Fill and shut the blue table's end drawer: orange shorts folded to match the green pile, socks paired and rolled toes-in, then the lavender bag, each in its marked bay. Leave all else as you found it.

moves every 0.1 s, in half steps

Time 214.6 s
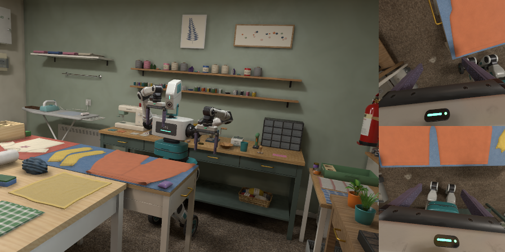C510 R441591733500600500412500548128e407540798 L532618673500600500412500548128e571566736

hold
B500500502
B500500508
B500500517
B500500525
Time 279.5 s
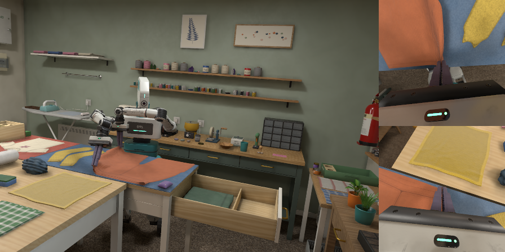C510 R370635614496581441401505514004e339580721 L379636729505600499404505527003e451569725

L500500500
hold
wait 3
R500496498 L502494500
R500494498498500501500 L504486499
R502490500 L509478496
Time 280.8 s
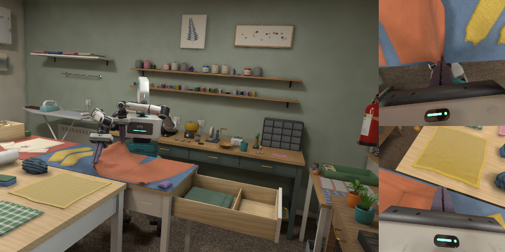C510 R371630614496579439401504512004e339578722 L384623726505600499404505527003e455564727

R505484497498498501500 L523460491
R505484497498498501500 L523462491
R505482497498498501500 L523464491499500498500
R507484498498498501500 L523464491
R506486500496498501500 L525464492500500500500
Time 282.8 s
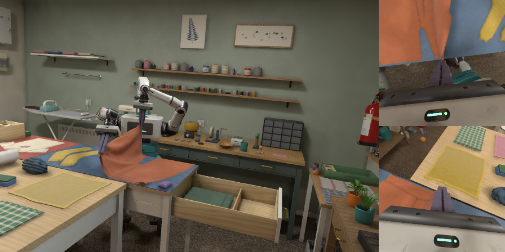C510 R382614610497573432400501506004e350576722 L419592713495600494405497531003e488554737

R512488495496498501490 L540488487501502504500
R512488495 L543490486501502504500
R514490495498498501500 L543492484499502504500e537502518
R516492496496498501500 L543494486499502504500e535494525
R512490495496498501500 L538494489e531498518
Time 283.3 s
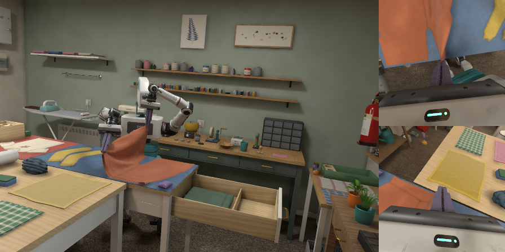C510 R385611609497571430400500504004e353576722 L431589709491599494406493533003e498556740

R510492494 L531496491500500502500
R509496496 L525498492500500502500
L518500494
R502498499498498501500
hold
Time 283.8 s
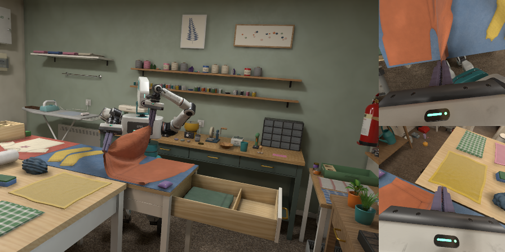C510 R387610608498570429400500503004e355576722 L436589708489599494406492533003e503557741

R498498500500500500500 L500500500
hold
hold
hold
hold
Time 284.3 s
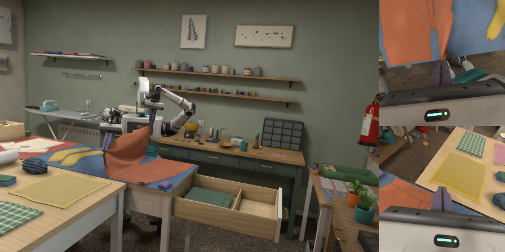C510 R387610608498571429400500503004e355576722 L436589708490599494406492533003e503557741

hold
hold
R500500500
hold
hold
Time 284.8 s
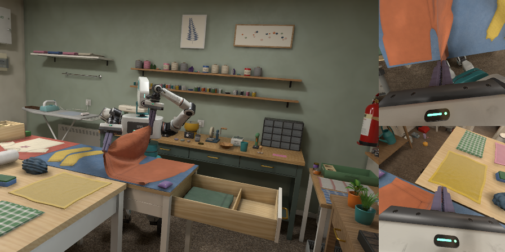C510 R387610608498571429400500503004e355576722 L436589707490599494406492533003e503557741

hold
hold
hold
hold
hold
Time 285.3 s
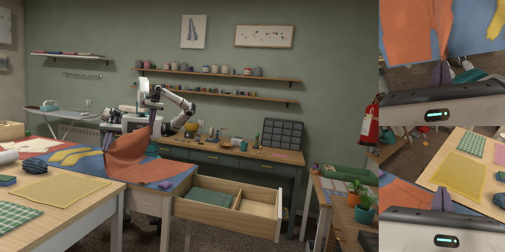C510 R387610608498571429400500503004e355576722 L436589707490599494406492533003e503557741

hold
hold
hold
hold
hold
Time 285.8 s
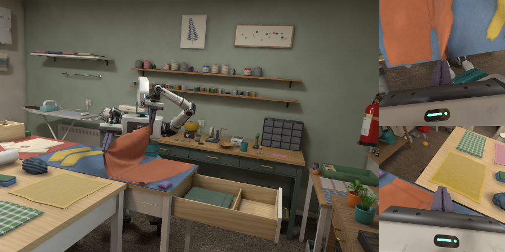C510 R387610608498571429400500503004e355576722 L436589708490599494406492533003e503557741

hold
hold
R498500500 L498498500501502502500
R496500501 B500500502
R496500501 L498500500500500500500 B500500504
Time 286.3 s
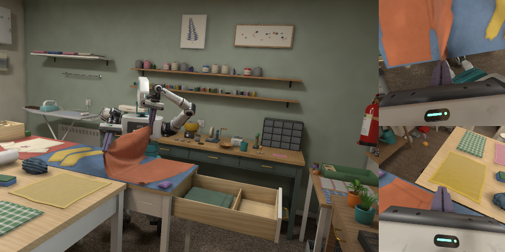C510 R387610608498571429400500503004e355576722 L436589707489599495406491534003e503557741

R494498500500502500500 L498500501 B500500506
R489498501 L496500501500502500500 B501500507
R485500502500502500500 L492500500 B501500508
R481500503500502500500 L490500498500504500500 B501500510
R478500505500502500500 L488498499 B501500512
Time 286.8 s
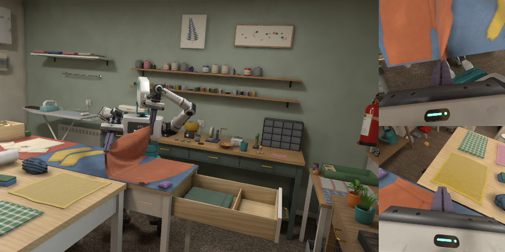C510 R389610608499571429400500501004e354574720 L437589708489599494406492533003e503557743

R474500504500504500500 L488498499500504500500 B501500514
R470500505500504500500 L486500499500504500500 B501500515
R466500506500506500500 L482500498500506500500 B501500516
R459500506500506500500 L480500497500506500500 B501500517
R455500507500506500500e465482510 L479500495500506500500 B501500518
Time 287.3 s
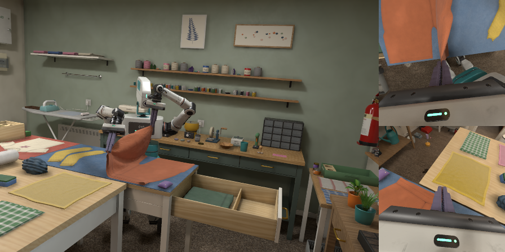C510 R392610608500570429400500500004e351571718 L439589708490599494405492531003e503556746

R453498507500506500500e467480510 L478500497500506500500 B501500520
R453500507500506500500 L476500496500506500500 B501500521
R449500508500508500500 L474500496500508502500 B502500521
R444500509500508500500 L474500496500508502500 B502500521
R442500508500508500500 L473500493500508500500 B502500522
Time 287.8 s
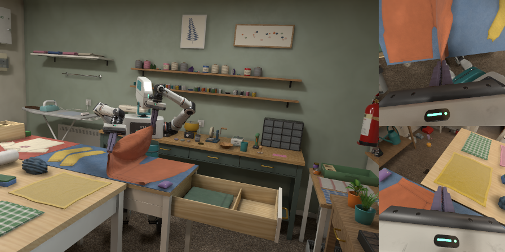C510 R394610608501570429400500499004e347567715 L440589708489599494405491530003e503556750

R442500508500508502500 L472498495500508500500 B501500523
R442500508500508500500 L470500495500510500500e475492494 B501500524
R440500508502510500500 L470500495500510500500 B502500524
R436500507502510500500 L468498494500508500500 B502500524
R436500509500510500500 L469500492500508500500 B502500523
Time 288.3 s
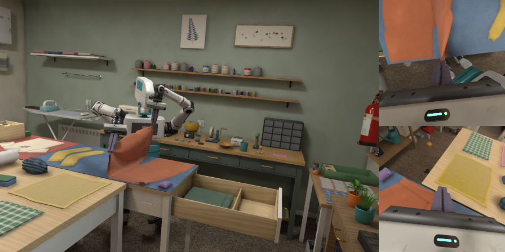C510 R395610607501571429400500499004e344564711 L440589709489599494405492529003e500555755

R435500511500510500500 L468500494500510500500 B501500523
R436500509500508502500 L468498494500510500500 B501500523
R438500507500508502500e463490515 L470500495500510502500 B502500523
R438498507500510500500e463490515 L470500495500508502500 B502500522
R438500507500510500500e462494513 L471500493500508500500 B501500522
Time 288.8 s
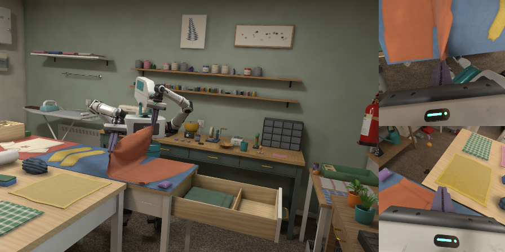C510 R395610607501570429400500499004e340562708 L440589709489599494405491530003e498554758

R438500507500508500500e462496513 L471500493500508500500 B501500521
R442500508500508500500 L472500495500508500500 B502500520
R445500507500508500500 L473500493500508500500 B502500519
R447500505500508500500 L475500494500508500500 B501500518
R449500506502508500500 L474498496500508500500 B501500516
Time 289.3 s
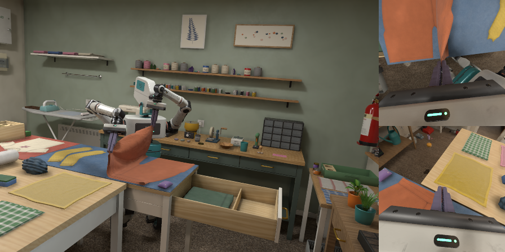C510 R394610607501570429400500499004e337562705 L440589709489599494405491530003e494554761

R451500506500508502500 L476498496500508500500 B501500515
R455500505500506502500 L479500495500506500500 B501500514
R459500506500506500500 L480500497500506500500 B501500513
R462500505500506500500 L482500498500506500500 B501500511
R466500504500504500500 L484500496500504500500 B500500509
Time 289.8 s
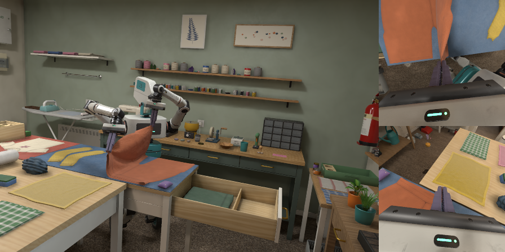C510 R392610608500570429400500500004e334563703 L439589708489599494405492531003e492555762

R470500503500504500500 L486500497500504500500 B500500508
R475498502500504500500 L486500499500504500500 B500500506
R479500501 L490500498500504500500 B501500504
R483500502500502500500 L493498496 B501500503
R481500503500504500500 L490500498500502500500
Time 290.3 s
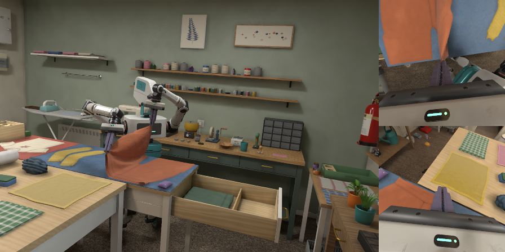C510 R390610608499570429400500501004e332564703 L438589708489599495406492532003e489555762

R478500505 L489500501e493494504 B501500500
R480500507500502500500e487496509 L488500505500502500500 B503500500
R489500510 L491500510 B505500500
R495500513 L493500513 B508500500
R490500516 L492498516500500502500 B510500500
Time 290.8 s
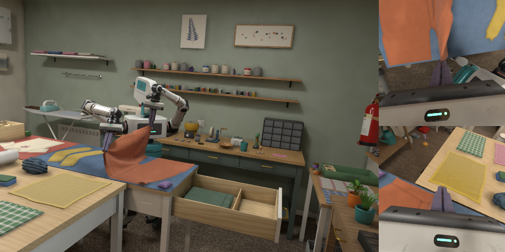C510 R387610608498570429400500503004e329563703 L436589708489599494406492533003e490554761

R489500520 L489500520 B512500500
R488500524 L488500524 B513500500
R486500523 L487498526 B514500500
R486500523 L487498526 B514500500
R485500525 L487500526 B515500500
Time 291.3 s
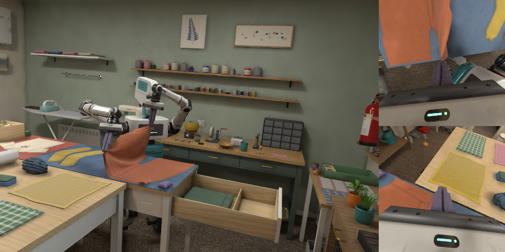C510 R387610608498570429400500503004e327565700 L436589708489599494406491533003e495552757

R487500528 L485500527 B515500500
R487500526 L485500525 B515500499
R486500523 L488500524 B514500499
R488500522 L488500522e499490512 B512500500
R489500518 L491500520 B511500501
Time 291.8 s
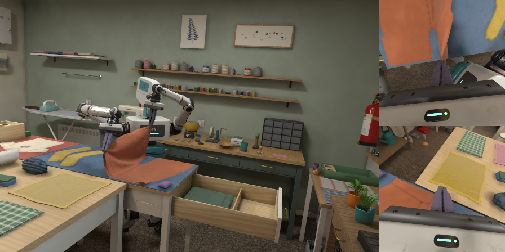C510 R386610608498570429400500503004e324567696 L436589707489599494406491534003e500551752

R492500516 L491498518 B509500500
R493500513e492498508 L493500513 B507500500
R494500509 L496500509 B505500500
R499498506 L499498506 B503500500
R500500502 L500500502
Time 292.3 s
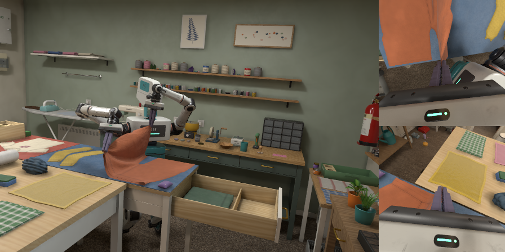C510 R387610608498571429400500503004e324568694 L436589707489599494406491534003e502550750

hold
hold
hold
R500500500
hold
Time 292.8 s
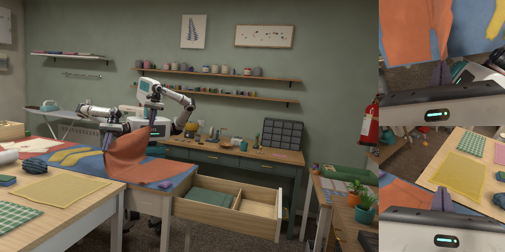C510 R387610608498571429400500503004e324568695 L436589707489599494406491534003e502550750

hold
hold
hold
hold
hold
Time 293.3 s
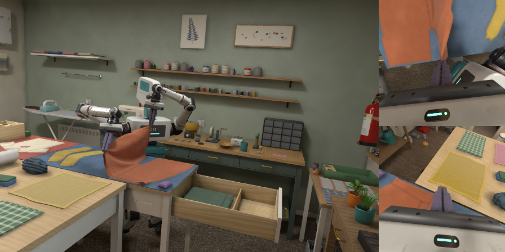C510 R387610608498571429400500503004e324568695 L436589707489599494406491534003e502550750

hold
hold
hold
hold
R505500497 L507500498
R512498495e511500490 L516500496
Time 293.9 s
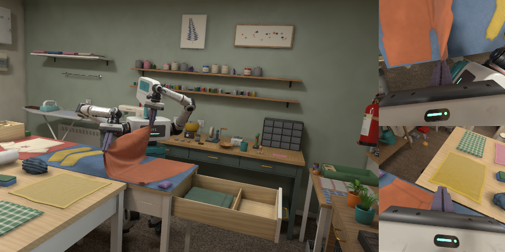C510 R387610608498571429400500503004e324567694 L436589707489599494406491534003e502550750

R518498494e516498485 L525500492501500502500
R522498493501502502500e523496483 L532502489
R529498491e530496479 L538502489501502502500
R534498488e531498477 L543502486501502502500
R534498488500502502500e534500473 L545504487503502503500
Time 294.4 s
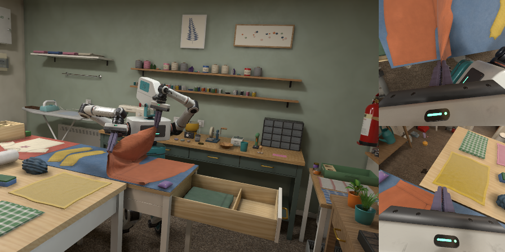C510 R395610605496571430400499505004e331567689 L447590704486599496407488534003e509553750

R532500487501502502500e534504473 L545506487503502503500
R534500488e533506475 L543506486
R534498488500500502500e533504477 L543506486501502502500
R532498489500502502500e536498480 L543508486501502502500
R532500487501502502500 L543510486503500503500
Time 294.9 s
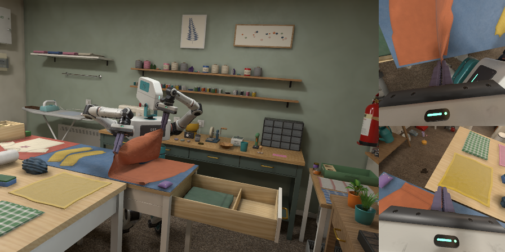C510 R404610602493572431400496506004e341567682 L459592700483599498408485536003e516557751

R532500487 L540508487503500503500
R532500489500502500500 L540508487501502502500
R532500489501502502500 L538510487501502502500
R532500489 L538512489501502502500
R530502489500502502500 L538516489501502502500
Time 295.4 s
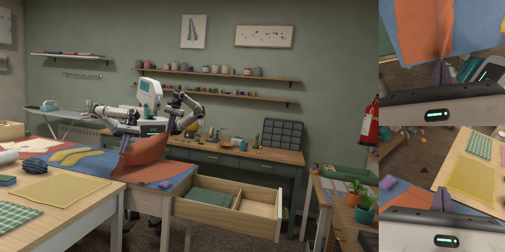C510 R413610599491573432400495508004e352565679 L470595696480598500409482537003e521562751

R530502489 L538518487501500504500
R532506489500502502500 L536522486503500505500
R530510489 L536526488503502503500
R530514489500502502500 L536528488501502502500
R530516489500502502500 L534528488501502502500
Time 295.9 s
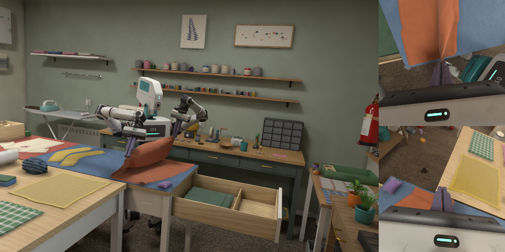C510 R422612596488573433401493510004e362565677 L480602692477597502410478537003e527568751

R530518489500502502500 L534530488501502504500e517516506
R528520488500502502500 L534532488
R527520490 L533532490501500502500
R529520491500502502500 L533532490501502502500
R527522490499502504500 L532532487501502504500
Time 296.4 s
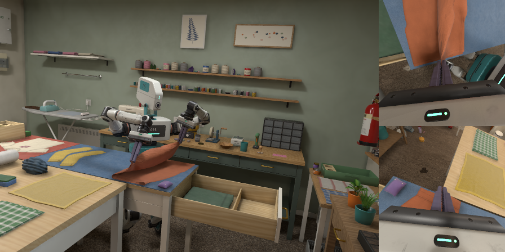C510 R429618593485573433401491512004e373568674 L489610689474596504411474538003e531574752

R527522490499502504500 L532532487501500504500
R525520490500502502500 L532530489501502502500
R525520492500502502500 L532530489501502502500
R525520492499504504500 L531532491501502502500
R525522492499504504500 L531532491501502502500
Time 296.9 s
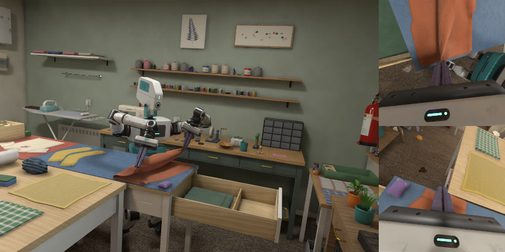C510 R436624591481572434402488515004e384572673 L497619686471595506413471539003e534580751

R523522491499504504500 L532532489501502502500
R523522491499502504500 L530534489503502503500
R523524491499502504500 L529534491501502502500
R521524491499504504500 L527534490501502502500
R518522492499504504500 L525528492501500502500e502510500
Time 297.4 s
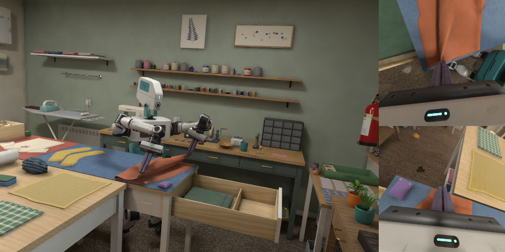C510 R443631588476571434403484519004e395578673 L506629683467594508415467540003e536586750

R516520494499502504500 L520526493501500502500
R511514497 L516518496
R509510498 L509514498500502500500
L506506500
R500502498 L502502499
